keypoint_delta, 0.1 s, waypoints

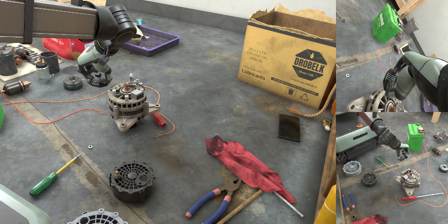R -193 407 783, 13 95 30, -93 1 37, 12, tips 17 28 107, 17 64 108, 6 45 63, -10 43 56. Camera 616, 2 55 84, 100 -4 0

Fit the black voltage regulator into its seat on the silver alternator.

R544492523492500502518498501t501512494i502488494m500499501r500500500
